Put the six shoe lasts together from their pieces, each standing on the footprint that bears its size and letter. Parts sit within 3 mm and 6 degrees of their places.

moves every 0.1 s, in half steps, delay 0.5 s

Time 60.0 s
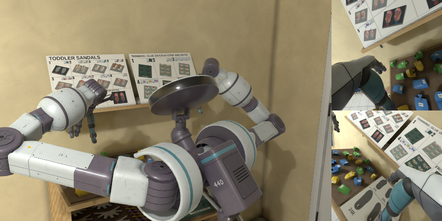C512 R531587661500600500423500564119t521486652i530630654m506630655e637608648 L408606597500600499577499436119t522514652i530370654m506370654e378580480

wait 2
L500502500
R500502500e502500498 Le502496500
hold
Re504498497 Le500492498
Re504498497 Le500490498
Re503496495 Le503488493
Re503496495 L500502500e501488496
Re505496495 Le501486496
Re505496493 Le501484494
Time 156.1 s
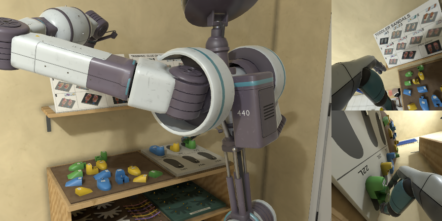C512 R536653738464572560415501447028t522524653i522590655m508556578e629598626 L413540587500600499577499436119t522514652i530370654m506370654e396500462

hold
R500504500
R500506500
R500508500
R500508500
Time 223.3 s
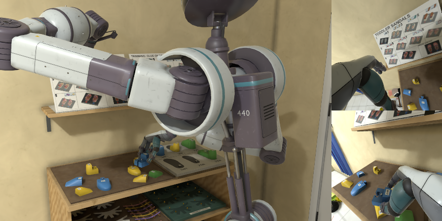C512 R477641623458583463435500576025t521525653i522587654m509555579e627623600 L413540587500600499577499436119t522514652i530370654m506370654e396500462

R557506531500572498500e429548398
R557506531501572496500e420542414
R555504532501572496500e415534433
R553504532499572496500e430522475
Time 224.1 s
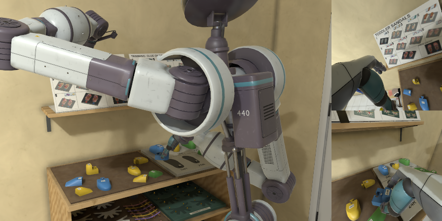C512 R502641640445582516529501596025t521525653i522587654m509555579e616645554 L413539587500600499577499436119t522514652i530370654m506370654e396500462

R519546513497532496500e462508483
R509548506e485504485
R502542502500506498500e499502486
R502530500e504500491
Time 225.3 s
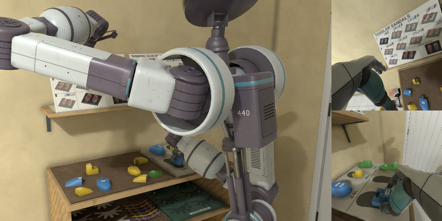C512 R519652652472583549586500550025t521525653i522587654m509555579e599649549 L413539587500600499577499436119t522514652i530370654m506370654e396500462

R502508498
R500508498
R500506500
R500506500
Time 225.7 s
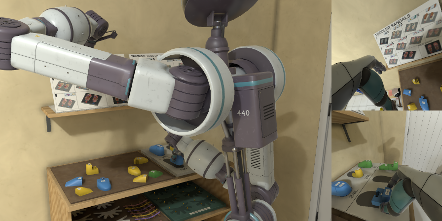C512 R519652652472583548586500550026t522525653i522588655m509556579e599649549 L413539587500600499577499436119t522514652i530370654m506370654e396500462

R500506500
R500506500
R500506500
R500508500
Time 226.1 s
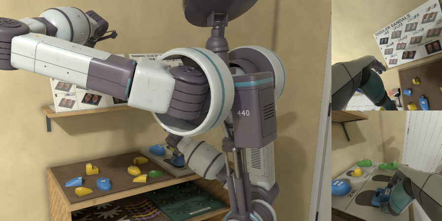C512 R520654651471583548586501550026t522525653i522588655m509556579e599649548 L413540587500600499577499436119t522514652i530370654m506370654e396500462

R500510500
R502508500
R502504498
hold
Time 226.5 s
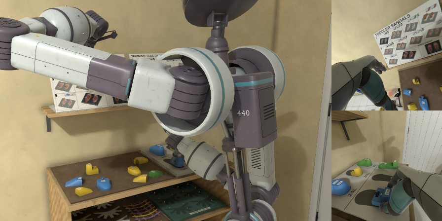C512 R520655651471583548586501550026t522525653i522588655m509556579e599649548 L413539587500600499577499436119t522514652i530370654m506370654e396500462

hold
hold
R498504500t501513498i502487498
Rt500501500i500499500
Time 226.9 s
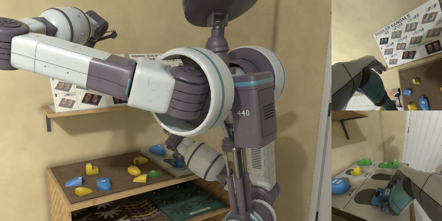C512 R520657651471583548586501550026t522525653i522588655m509556579e599649547 L413539587500600499577499436119t522514652i530370654m506370654e396500462

Rt500499500i500501500
hold
R500502502t500499500i500500499
R500496502t500499500i500501500
R500478500t500495500i499505500m500500501e496500511
R498460500498500500500t499492500i499510500m500499506e490500520
R493444504495494497500t499490500i499511500m500498509e484500534
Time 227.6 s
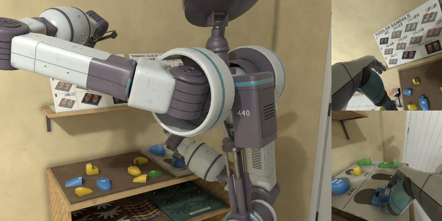C512 R520657651472583548586500550029t523524653i522590655m509556579e600649547 L413540587500600499577499436119t522514652i530370654m506370654e396500462

R482438510491486494500t499490500i500511500m500498509e478498551
R467452519481470487500t500490500i500510500m499500507e476492574
R450470526474458481500t500491500i500509500m499500505e476486593
R441486530472448473500t500495500e474480605
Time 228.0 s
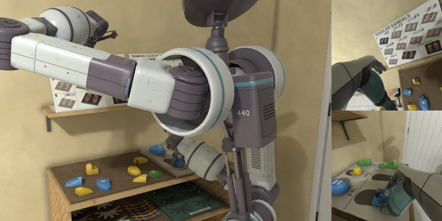C512 R520654651471583548586501550033t522521653i522593655m509556580e599649548 L413539587500600499577499436119t522514652i530370654m506370654e396500462

R435494531471444469500e470476608
R433498530475444466500e467470609
R431494530479444465500
R430496528482444463500
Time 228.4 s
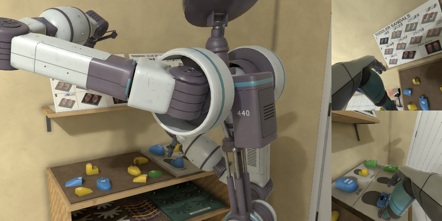C512 R515644653471589536578501562052t521508653i521607655m508554590e596649558 L413539587500600499577499436119t522514652i530370654m506370654e396500462

R430498526484444460500
R429498524488444460500
R429500522492444461500
R429502520498444462500
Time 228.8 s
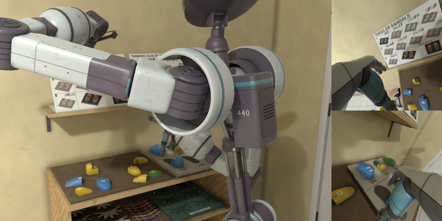C512 R502643658484598509549500587057t521505653i521611655m508554592e589644580 L413539587500600499577499436119t522514652i530370654m506370654e396500462

R429502520502444461500
R428502518506442460500e463452560
R430502518511442461500e468454553
R432506516515444464500e472460542
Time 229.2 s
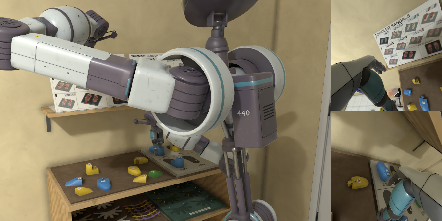C512 R489643663513599498512500599057t521504653i521611655m508554592e580635599 L413539587500600499577499436119t522514652i530370654m506370654e396500462

R437508512516448468500e476468533
R447512511517454474500
R458516506515464481500
R476526503508478490500
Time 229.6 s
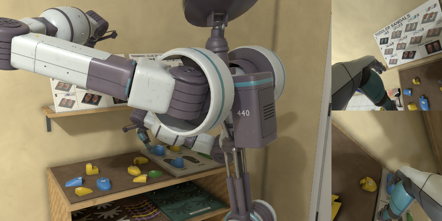C512 R476642668540591512472500596057t521504653i521611655m508554592e571625613 L413539587500600499577499436119t522514652i530370654m506370654e396500462

R488528502504490497500
R498522500
R498508498500498502500
hold
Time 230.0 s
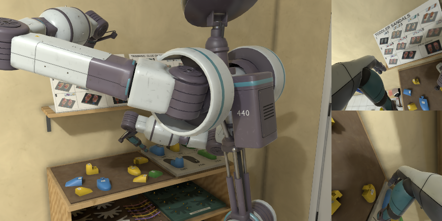C512 R464643672552577537441500581057t521505653i521611655m508554592e565618621 L413540587500600499577499436119t522514652i530370654m506370654e396500462

hold
hold
Re496518480
Re489538455
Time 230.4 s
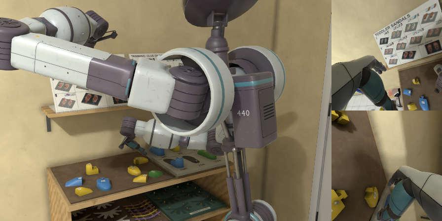C512 R462648672551574543436500577057t521505653i521611655m508554592e565618621 L413540587500600499577499436119t522514652i530370654m506370654e396500462

Re484548440
R500500500502500500500e481546436
Re479544435
Re476542431
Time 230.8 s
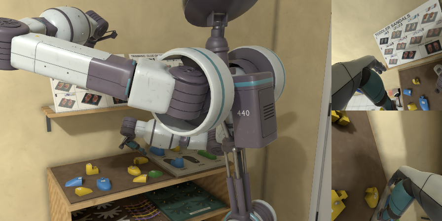C512 R462647672551574543435500576057t521504653i521611655m508554592e565618621 L413539587500600499577499436119t522514652i530370654m506370654e396500462

R500500502e472538430
Re470534431
Re471528436
R502502498
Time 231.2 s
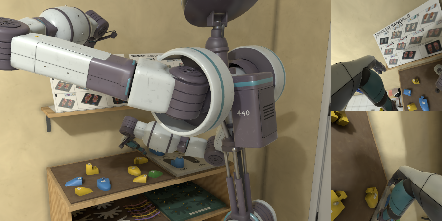C512 R462648672551575543435500576057t521504653i521611655m508554592e562626610 L413539587500600499577499436119t522514652i530370654m506370654e396500462

hold
hold
hold
hold
